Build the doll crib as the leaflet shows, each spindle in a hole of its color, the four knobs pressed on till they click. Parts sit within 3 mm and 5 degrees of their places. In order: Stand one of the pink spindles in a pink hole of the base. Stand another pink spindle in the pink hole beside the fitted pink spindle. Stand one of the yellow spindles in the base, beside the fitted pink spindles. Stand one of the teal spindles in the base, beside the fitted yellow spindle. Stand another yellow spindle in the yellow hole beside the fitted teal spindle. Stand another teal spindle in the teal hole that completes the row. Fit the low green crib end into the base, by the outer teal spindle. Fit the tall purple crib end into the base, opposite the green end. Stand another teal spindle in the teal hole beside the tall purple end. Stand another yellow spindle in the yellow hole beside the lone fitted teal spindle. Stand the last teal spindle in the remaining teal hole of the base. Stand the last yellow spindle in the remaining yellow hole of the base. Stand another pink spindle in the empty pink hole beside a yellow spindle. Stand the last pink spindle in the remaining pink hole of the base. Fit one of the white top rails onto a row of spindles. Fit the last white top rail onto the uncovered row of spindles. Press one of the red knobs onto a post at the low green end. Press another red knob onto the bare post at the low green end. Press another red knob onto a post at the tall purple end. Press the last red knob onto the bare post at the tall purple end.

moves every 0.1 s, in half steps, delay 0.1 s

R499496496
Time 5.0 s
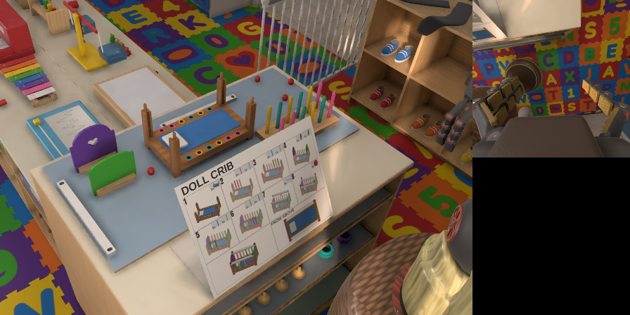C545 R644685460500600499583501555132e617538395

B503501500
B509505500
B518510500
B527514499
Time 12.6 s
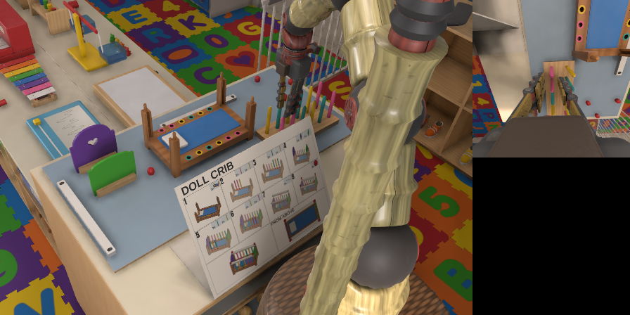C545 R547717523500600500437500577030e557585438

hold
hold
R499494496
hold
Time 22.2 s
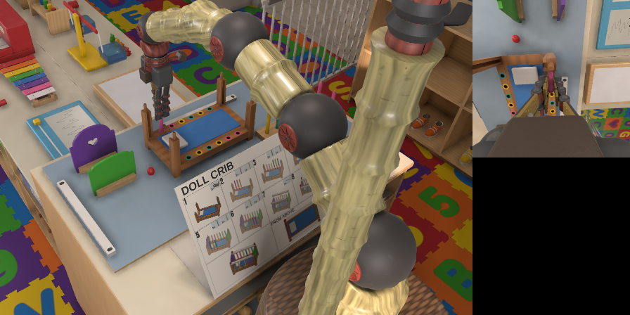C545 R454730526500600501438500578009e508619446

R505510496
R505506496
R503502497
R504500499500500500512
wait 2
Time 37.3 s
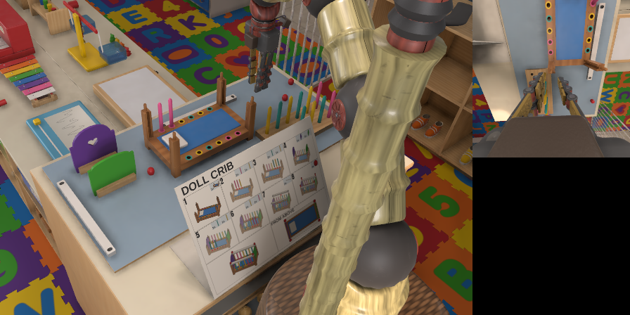C545 R527705535499600500438499578030e548590441

R536578499
R514580497
R503574497
R501564497
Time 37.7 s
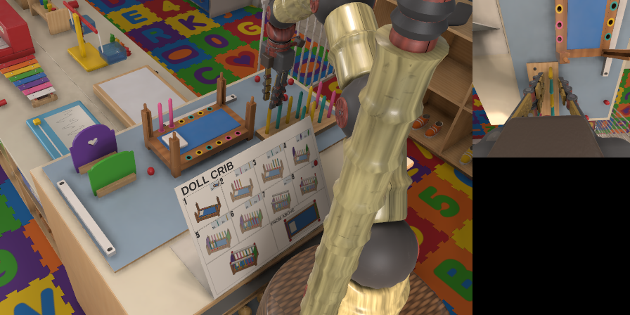C545 R537722535500600500437500578030e552597446

R499552498
R499536496
R499522498
hold
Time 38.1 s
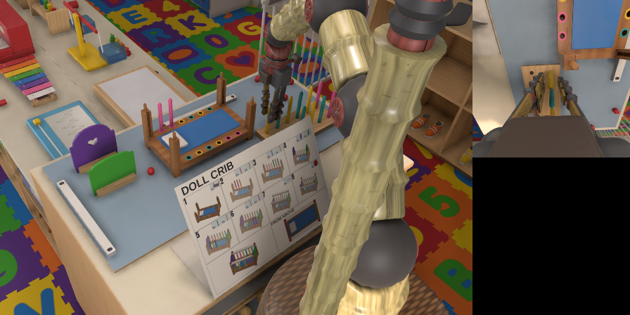C545 R537734535500600500437500578030e551603450

hold
hold
R499496496
Re495506515
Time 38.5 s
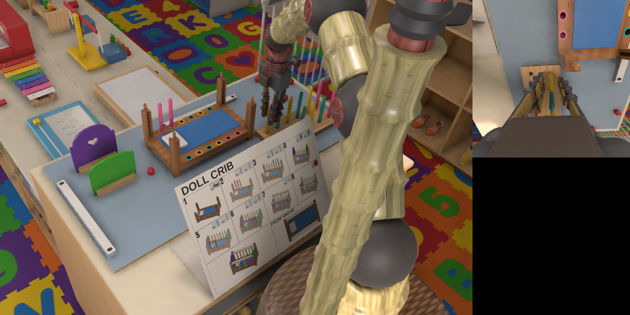C545 R537736535500600500438500578030e551604451

R496496495
hold
hold
R499496496
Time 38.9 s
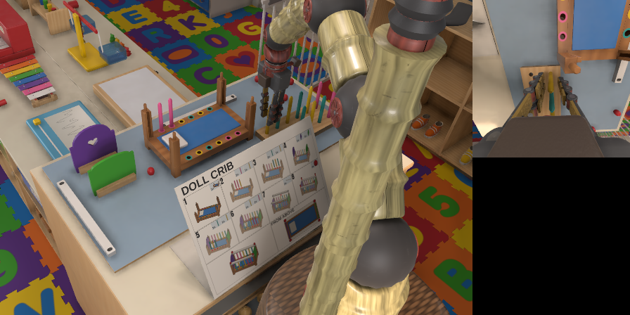C545 R537736535500600500437500578030e551603451

hold
R499496498500500500470
R499496498
hold
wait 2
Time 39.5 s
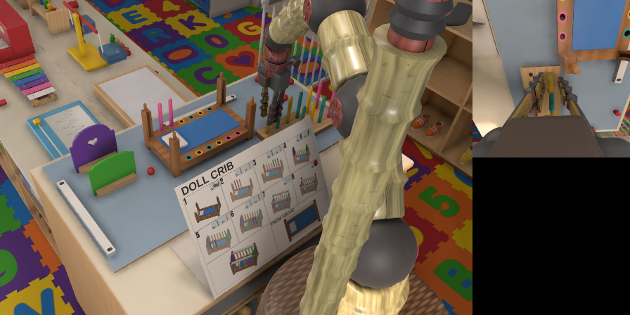C545 R537736535500600500438500578030e551603451

hold
hold
hold
hold
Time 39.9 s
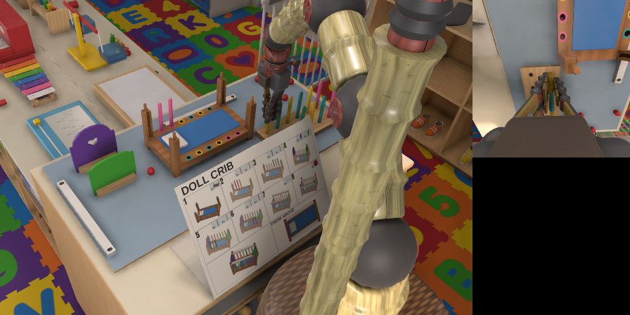C545 R537736535500600500437500578010e551603451

hold
hold
R499488498
R499476498
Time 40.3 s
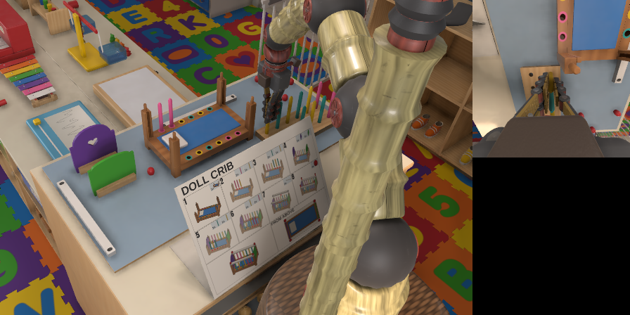C545 R537736535500600500438500578009e551603451

R499460496
R499446496
R499426496
R499408496
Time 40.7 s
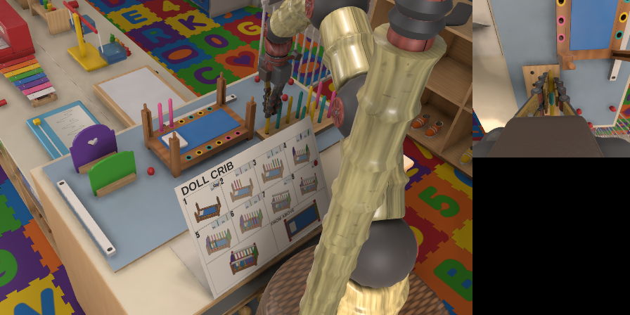C545 R537729535500600501438499578009e551599448

R497396497
R494390496
R484390497
R471394498
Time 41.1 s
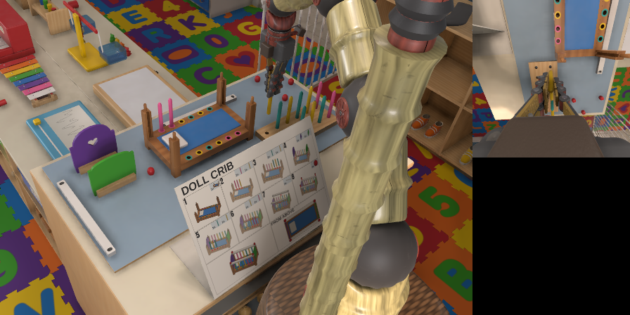C545 R536708535500600501438499578009e552589442

R451412499
R430436500
R412468503
R399494503
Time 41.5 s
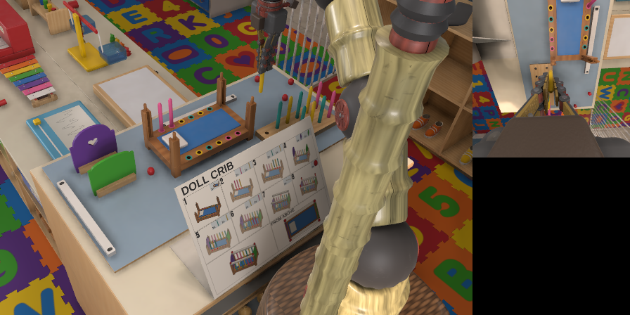C545 R526689535500600501438500578009e548584438

R393514503
R394524501
R398532501
R400538501
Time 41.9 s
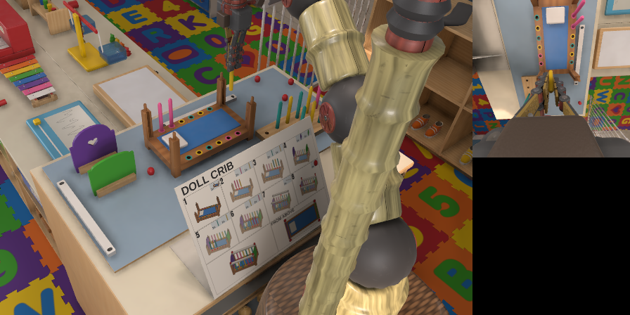C545 R503691536501600500438501578009e537591441

R403544502
R404550501
R411554501
R422556501
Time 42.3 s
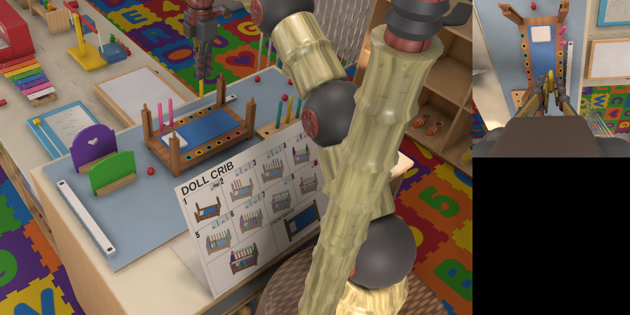C545 R482701537501600500438501578009e525602445

R445556501
R470556500
R492542501
R502526499
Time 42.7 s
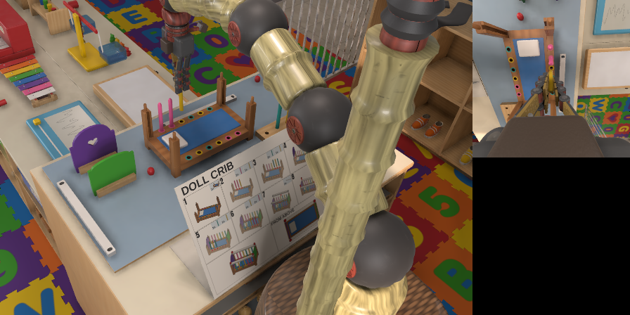C545 R468714538501600500438500578009e517614449

R504512499
R503502497
hold
hold
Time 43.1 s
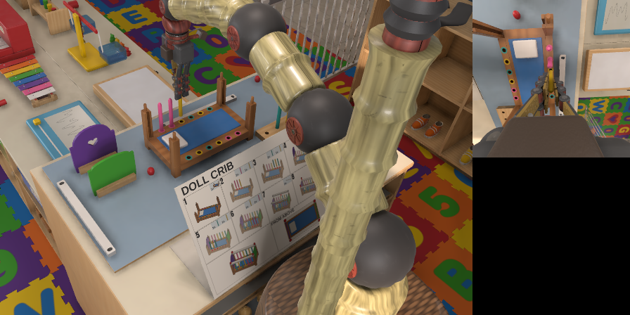C545 R468719538500600500438500578009e517616449

hold
hold
R504496499
R506496500
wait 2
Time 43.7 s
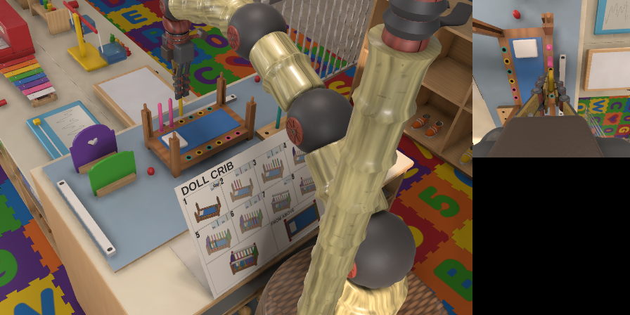C545 R468719538500600500438500578009e517616449

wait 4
R503504497
R503514497
R503520497
R501522497
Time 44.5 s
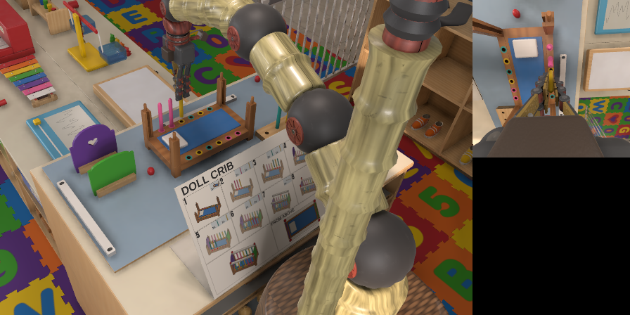C545 R469720538500600500438500578009e517616450

R501520497
R503520497
R503520497
R503524497
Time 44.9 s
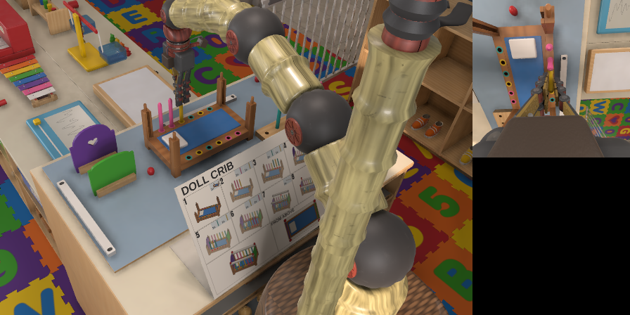C545 R469725538500600500438500578009e516619450

R505528496
R505530496
R505528496
R504526494
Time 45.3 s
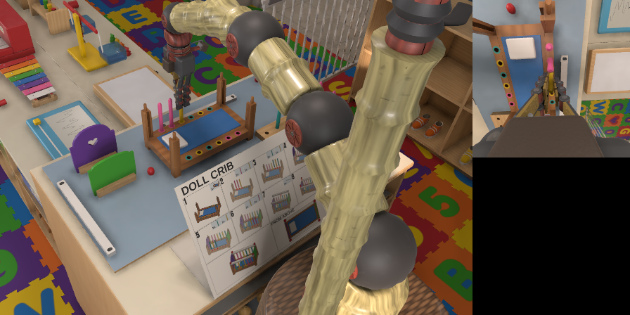C545 R469729538500600501438499578009e516621451

hold
hold
R504512494
R503508497
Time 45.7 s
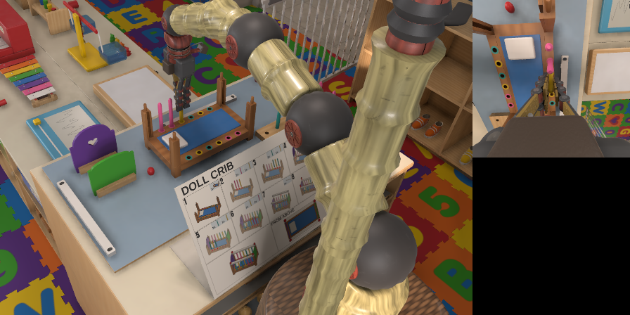C545 R469730538500600501438499578009e516622451

R503504497
R503500497500500500512
hold
hold
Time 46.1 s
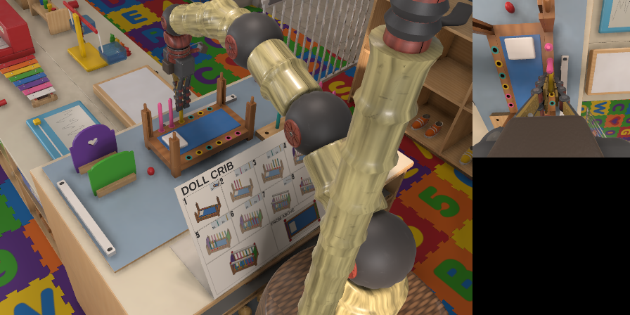C545 R469730538500600500438500578009e516622451

hold
hold
hold
R503492497
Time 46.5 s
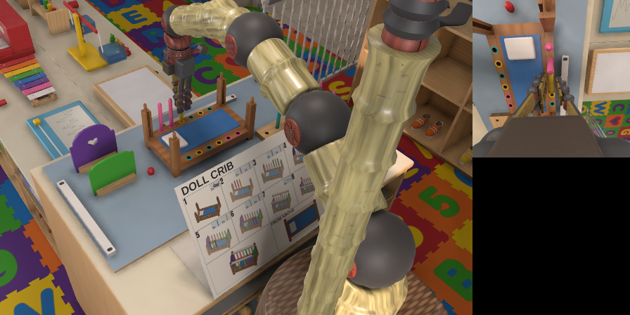C545 R469730538500600501438500578021e516621451

R501484497
R502470499
R502448499
R505428496
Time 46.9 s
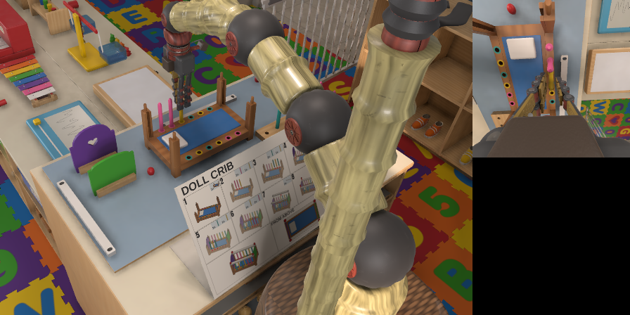C545 R469726538500600501438500578021e516619451

R514414497
R529408498498500501509
R556424501
R580446503
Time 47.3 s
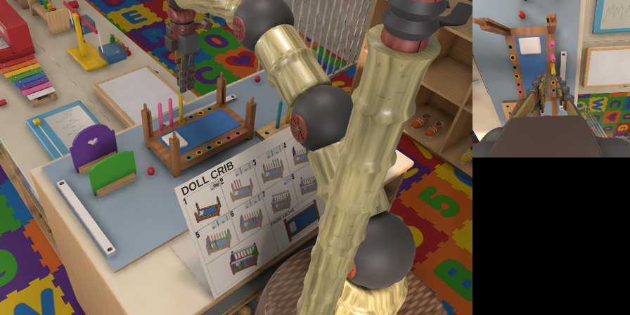C545 R473709538500600501438499578021e519610448

R598468504
R608482505
R612496503
R610502504
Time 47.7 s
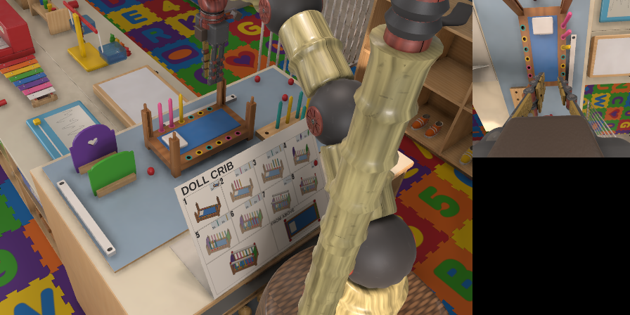C545 R494703539499600500438500578030e530600446

R610508504501500497500
R610512504
R610514502
R608518503
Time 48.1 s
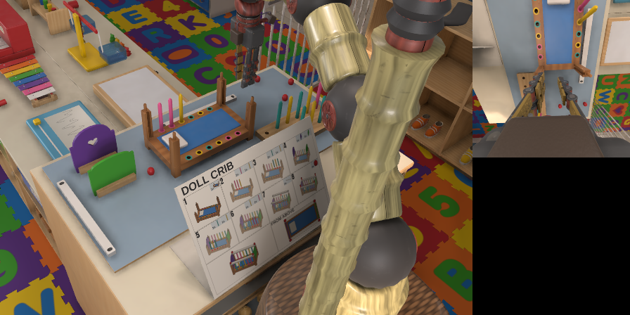C545 R518706541500600501437499578030e542596446

R603526502
R597534503
R579548501
R556556501
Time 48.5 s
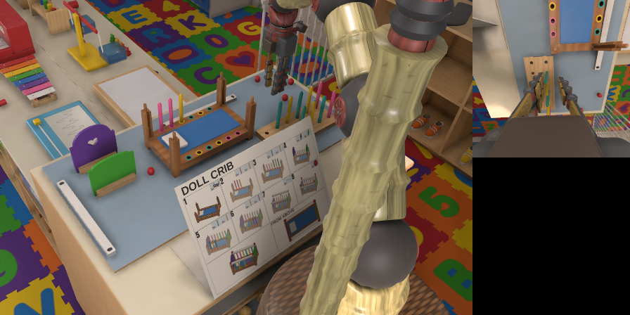C545 R540713542500600500438500578030e552596447

R528564500
R510568498
R500564496
R499552496
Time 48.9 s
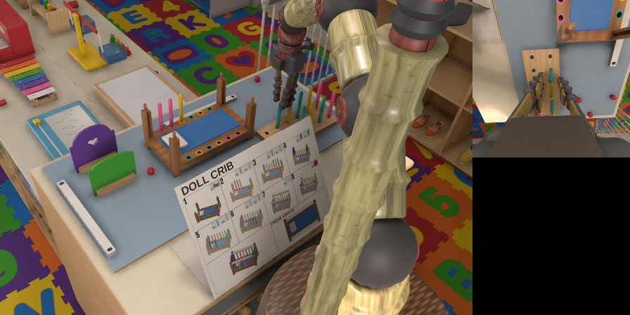C545 R546728542500600500437500578030e556603452

R499536496
R499522496
hold
R499498498
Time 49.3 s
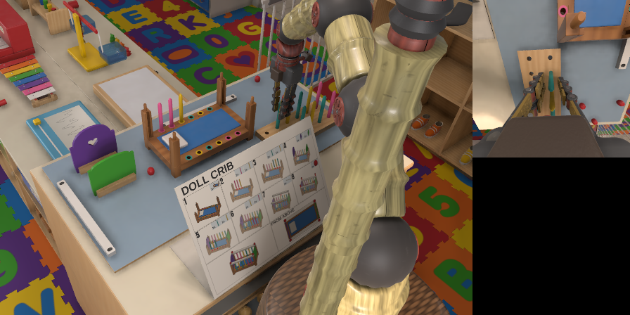C545 R546736542500600500438500578030e555607454

hold
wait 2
R499496496
R496496495
hold
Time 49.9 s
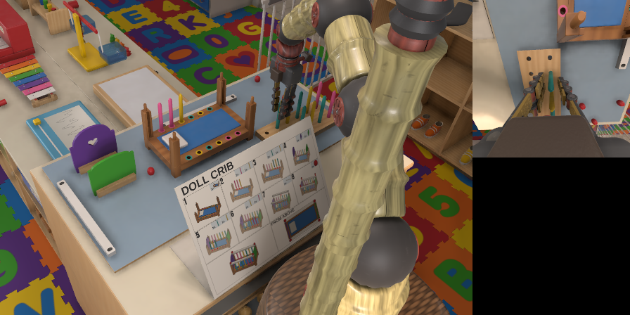C545 R546736542500600500438500578030e555608454

hold
hold
R501496497500500500470
hold
hold
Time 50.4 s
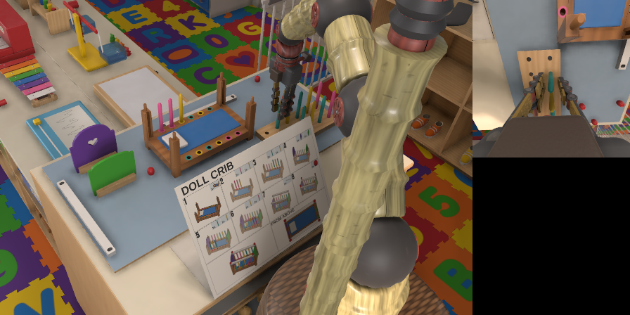C545 R546736542500600500438500578030e555608454

hold
hold
hold
hold
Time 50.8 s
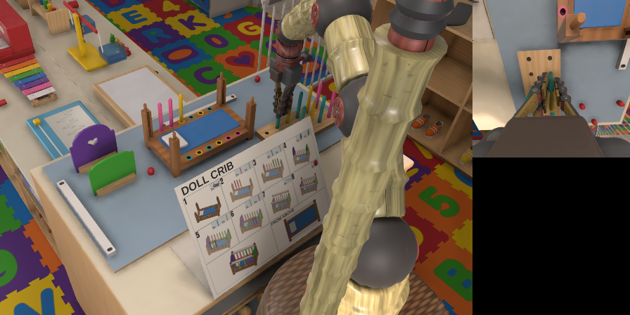C545 R546736542500600500438500578010e555608454

hold
hold
hold
R499490496
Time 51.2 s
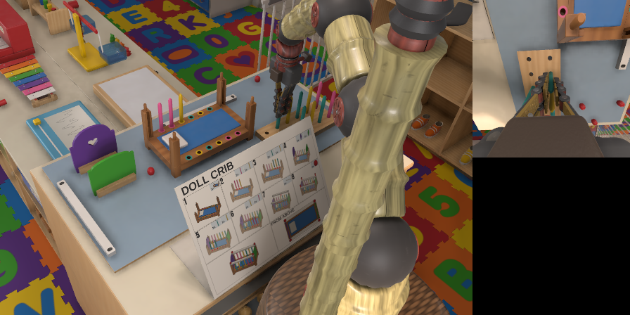C545 R546736542500600500438500578009e555608454

R499478496
R499464496
R499450496
R490434497
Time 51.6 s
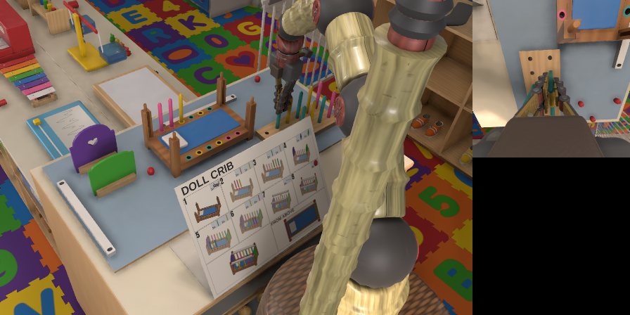C545 R546731542500600500438500578009e555605453

R476418498
R455414500
R434418501
R415432500
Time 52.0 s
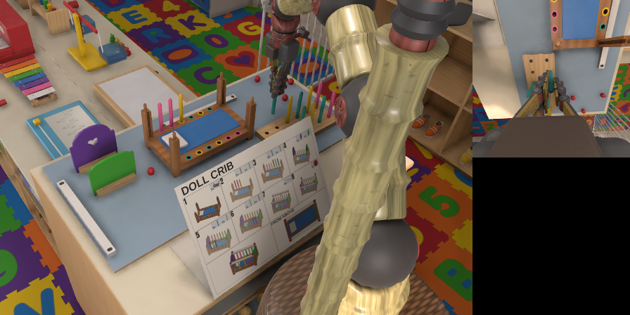C545 R539714542500600501438500578009e553598449

R404446499
R399458499
R397468499
R394478501
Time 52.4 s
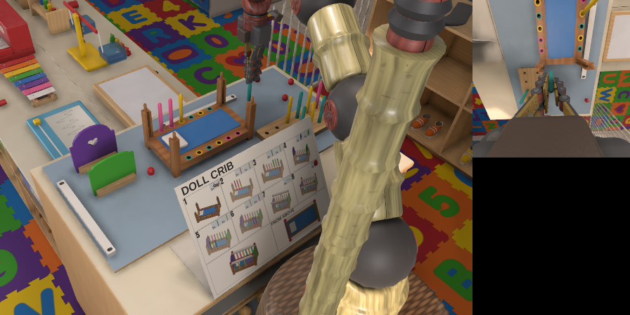C545 R518704543501600500438500578009e544596447

R391488500
R391500500
R393510499
R402524500
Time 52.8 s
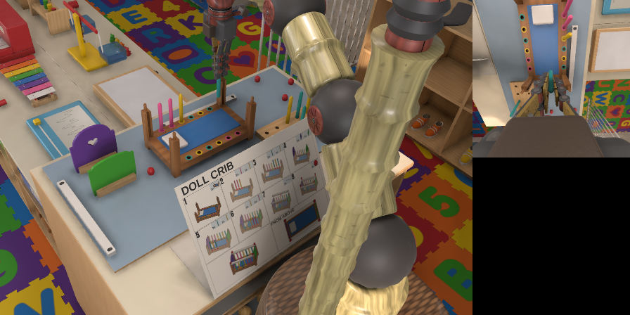C545 R494703543501600500438501578009e532602448

R415538500
R435548498
R461550497
R484542497
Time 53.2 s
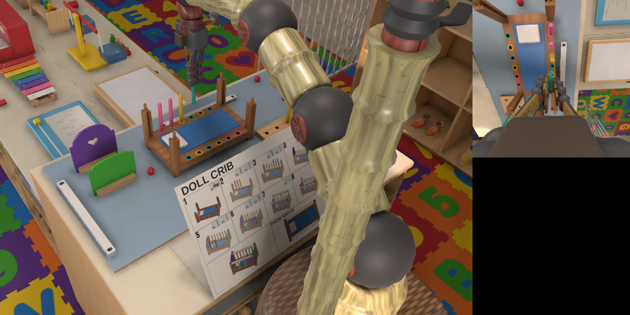C545 R477712544501600500438501578009e522614451

R497528499
R504514499
hold
hold
